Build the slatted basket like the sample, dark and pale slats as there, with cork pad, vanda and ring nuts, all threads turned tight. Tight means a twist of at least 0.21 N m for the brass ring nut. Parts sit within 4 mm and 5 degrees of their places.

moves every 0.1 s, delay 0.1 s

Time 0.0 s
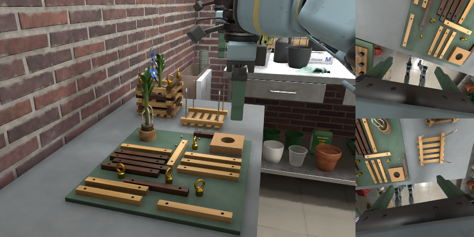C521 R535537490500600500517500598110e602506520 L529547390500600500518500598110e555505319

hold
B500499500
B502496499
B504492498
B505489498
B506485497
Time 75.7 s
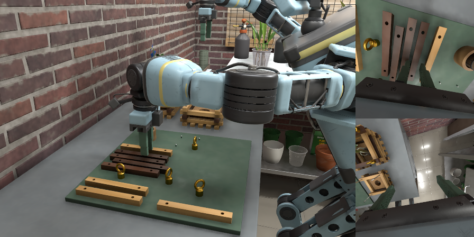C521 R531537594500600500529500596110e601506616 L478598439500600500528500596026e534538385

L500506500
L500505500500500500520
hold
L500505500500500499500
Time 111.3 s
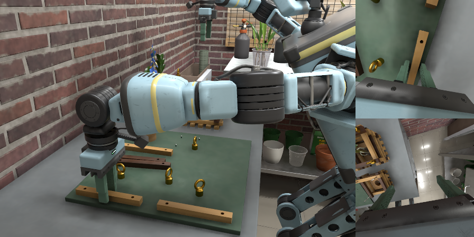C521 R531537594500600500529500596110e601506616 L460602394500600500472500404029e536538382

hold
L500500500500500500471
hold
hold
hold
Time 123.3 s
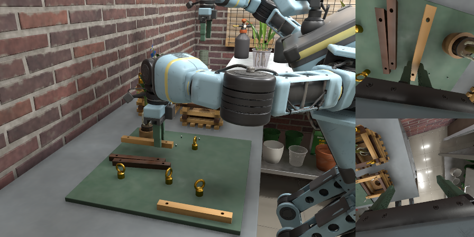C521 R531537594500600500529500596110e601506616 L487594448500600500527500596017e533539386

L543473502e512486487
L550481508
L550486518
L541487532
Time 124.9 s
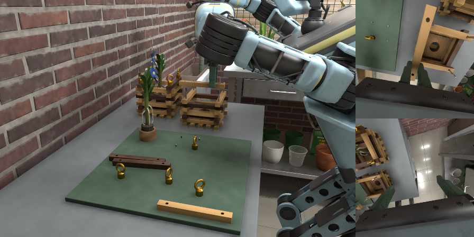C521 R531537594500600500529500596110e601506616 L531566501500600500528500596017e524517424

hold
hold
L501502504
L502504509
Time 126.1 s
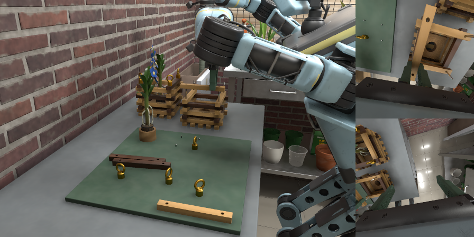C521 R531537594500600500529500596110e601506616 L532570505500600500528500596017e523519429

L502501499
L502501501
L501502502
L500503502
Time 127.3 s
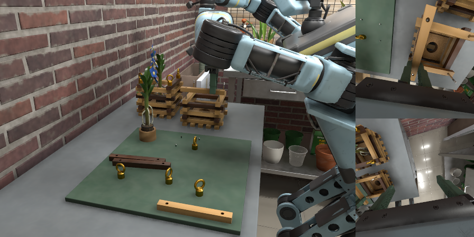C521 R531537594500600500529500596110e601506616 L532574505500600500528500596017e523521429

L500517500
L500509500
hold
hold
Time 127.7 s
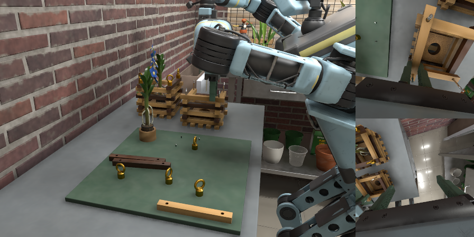C521 R531537594500600500529500596110e601506616 L532580505500600500528500596017e522524429

L500502500
L500502500500501500512
hold
L500501500500500500500
hold
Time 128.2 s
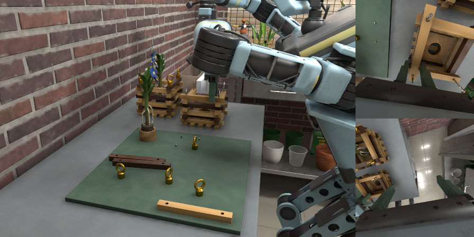C521 R531537594500600500529500596110e601506616 L532580505500600500529500596029e522525429

L500497500e501496499
L500489500e503490500
L499482496500497500500
L496484479500484500500
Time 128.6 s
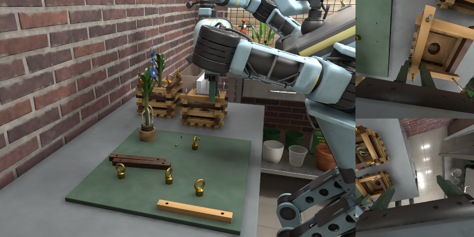C521 R531537594500600500529500596110e601506616 L532578505500600500529500596029e522523429

L492492459500471500500
L490500446500463500500
L490504442500459500500e515501442
L490506442500458500500e519504443
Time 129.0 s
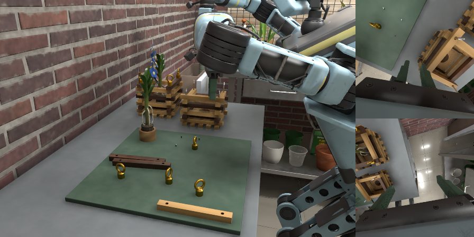C521 R531537594500600500529500596110e601506616 L529574490500600500491500600029e525521413

L489505443500458500500e522509445
L489506442500459500500e527509447
L489506441499458500500
L489506442499458500500
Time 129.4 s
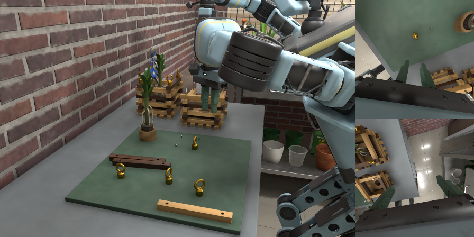C521 R531537594500600500529500596110e601506616 L524577465500600501434499575029e535524388

L489506442500458500500
L490506442500459500500
L490506442499459500500
L489506442499458500500
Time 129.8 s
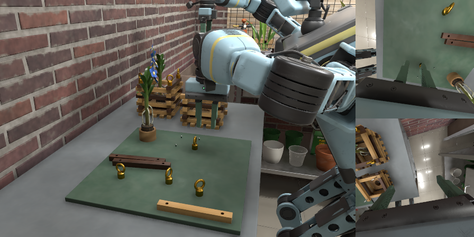C521 R531537594500600500529500596110e601506616 L519579439500600501402500520029e550533368

L489506442500458500500
L489506442500459500500
L489506441499458500500
L489506443499458500500
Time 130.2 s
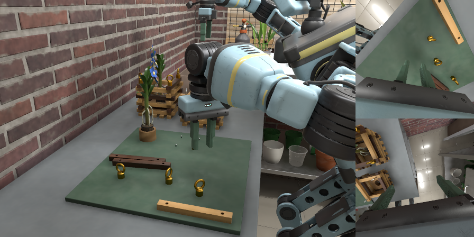C521 R531537594500600500529500596110e601506616 L515582413500600501409500458029e566542357

L489506443499459500500
L490507446500461500500
L491509452500466500500
L493513468499477500500
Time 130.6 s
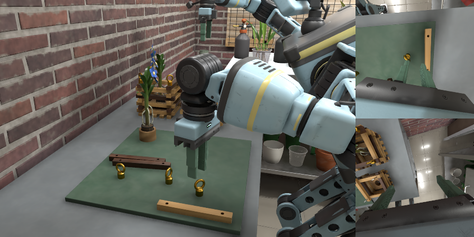C521 R531537594500600500529500596110e601506616 L511584391500600500445500416029e577547353

L496516485499489501500
L498511496
hold
hold
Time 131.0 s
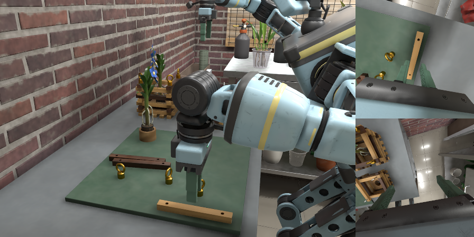C521 R531537594500600500529500596110e601506616 L508590379500600500472500404029e580548352

L500507501
L500514502
L501519502500499499500
L501520502
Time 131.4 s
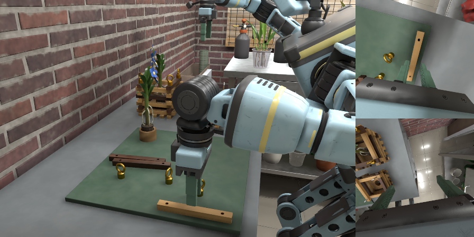C521 R531537594500600500529500596110e601506616 L508594380500600500472500404029e580548352

Re500500500 L500518501e501505500
L500513500
L500506500
hold
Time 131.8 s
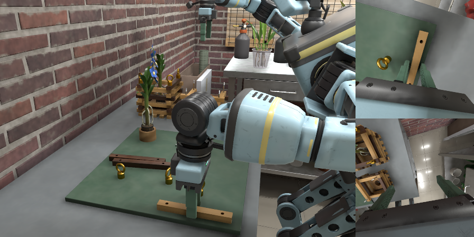C521 R531537594500600500529500596110e601506616 L508601380500600500473500404029e580549352

hold
L500500500500500500471
hold
hold
hold
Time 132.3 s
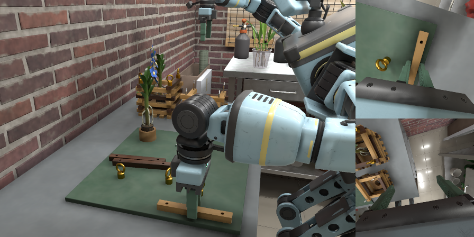C521 R531537594500600500529500596110e601506616 L509602380500600500473500404018e580549352

hold
hold
L500489501500501500500
L500477504500503500500
L500470519500512500500
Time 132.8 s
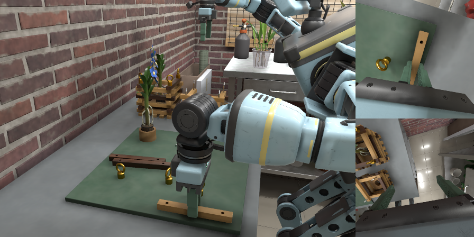C521 R531537594500600500529500596110e601506616 L509601380501600500473500404017e580549352

L500469536500521500500
L500470549500529500500
L500473554500533500500
L500475556500534500500
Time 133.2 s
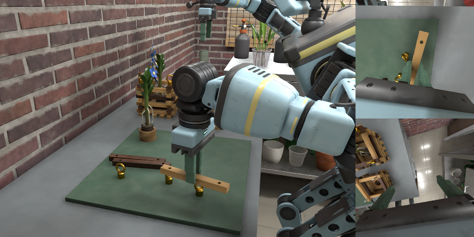C521 R531537594500600500529500596110e601506616 L509587394500600500445500416017e573545354

L500476557500534500500
L500475557500535500500e465478522
L501475557500535500500e465475526
L501476557501534500500e466476529
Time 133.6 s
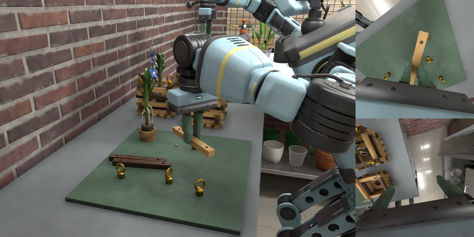C521 R531537594500600500529500596110e601506616 L509576419500600499411500455017e558537362

L502479557501534499500e467476533
L503480559500535499500
L505482559500535500500
L507486559501535500500
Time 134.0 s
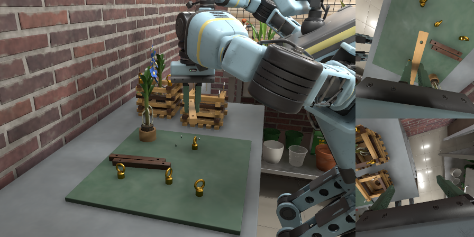C521 R531537594500600500529500596110e601506616 L510566444500600499400500507017e543526377

L508489559501535500500e475484545
L510492560500535500500e477486548
L512493561500536500500e480487551
L514496561500535500500
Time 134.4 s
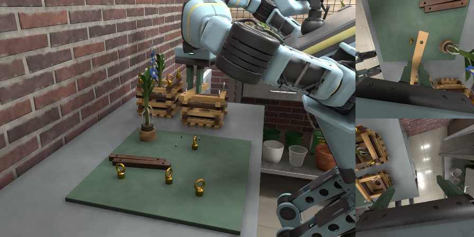C521 R531537594500600500529500596110e601506616 L514561470500600499418500557017e531520397

L514499560501534500500
L515501560501535500500
L516502559500535500500e493499556
L516503559500534500500e498498557
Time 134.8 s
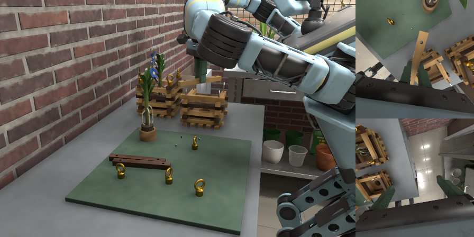C521 R531537594500600500529500596110e601506616 L520560497500600500459500591017e525518421

L516502559501534500500
L516503557501533500500
L514505551500530500500
L509512535500520500500
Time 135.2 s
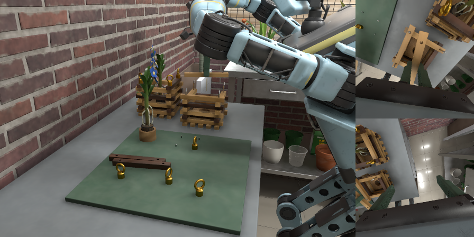C521 R531537594500600500529500596110e601506616 L527561523500600499509501600017e525518447

L504516517501510500500
L500511504
L500504500
hold
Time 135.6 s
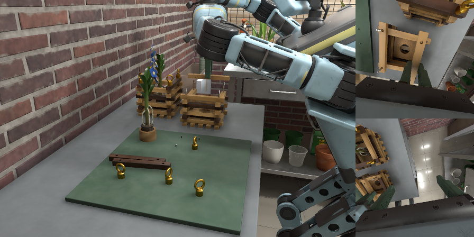C521 R531537594500600500529500596110e601506616 L530566533500600500529500596017e526522456

hold
hold
hold
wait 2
L501501504
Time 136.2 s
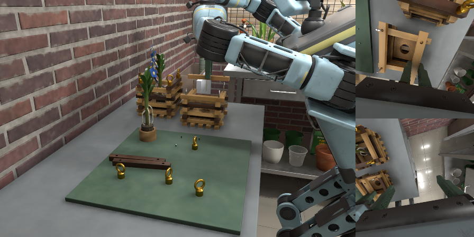C521 R531537594500600500529500596110e601506616 L530566533500600500528500596017e526522456

L502503508
L502504510
L502504509
L501506505
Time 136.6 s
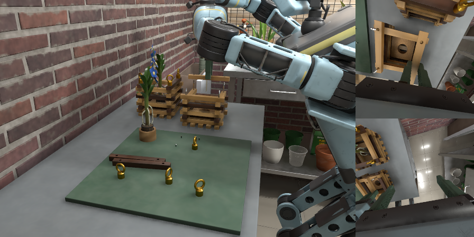C521 R531537594500600500529500596110e601506616 L530567535500600500528500596017e527522459

L500507502
L499505500
L499502500
L500501499
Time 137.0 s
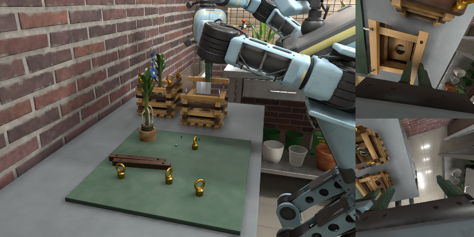C521 R531537594500600500529500596110e601506616 L531570537500600500528500596017e527524460

L501501499
L502502499
L502502500
L500502501
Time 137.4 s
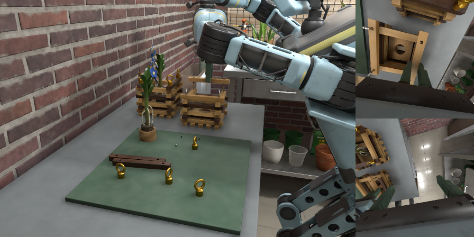C521 R531537594500600500529500596110e601506616 L531570537500600500528500596017e527524460

L500502502
L499502501
L499502499
hold
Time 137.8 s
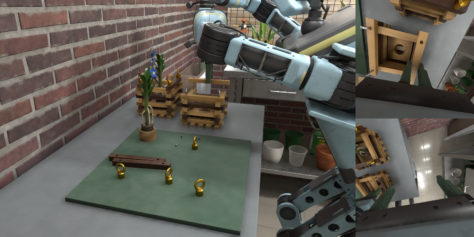C521 R531537594500600500529500596110e601506616 L531571537500600500528500596017e527524460

hold
hold
L500509500
L500518500
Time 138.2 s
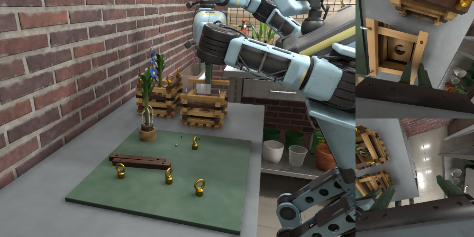C521 R531537594500600500529500596110e601506616 L531572537500600500528500596017e527525460

L500520500
L500516500e499504501
L500509500
hold
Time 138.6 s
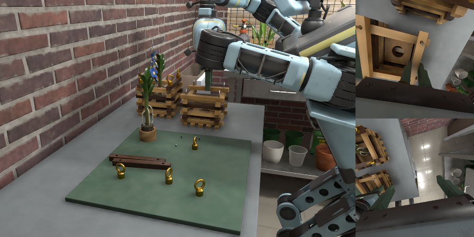C521 R531537594500600500529500596110e601506616 L531579537500600500528500596017e526528460

L500503500
hold
L500503500500500500512
hold
hold
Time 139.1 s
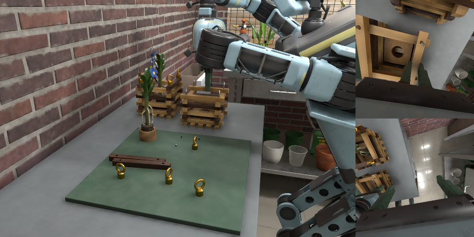C521 R531537594500600500529500596110e601506616 L531579537500600500528500596017e526528460

hold
L500497500
L500488500
L500477499
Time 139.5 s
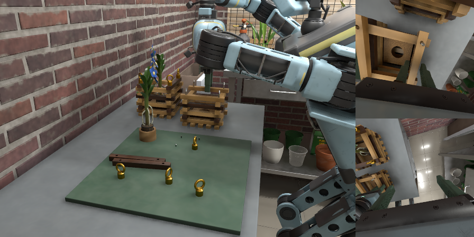C521 R531537594500600500529500596110e601506616 L531580537500600500528500596029e526528460

L498464492
L494456481
L489468464500499500500
L485487450
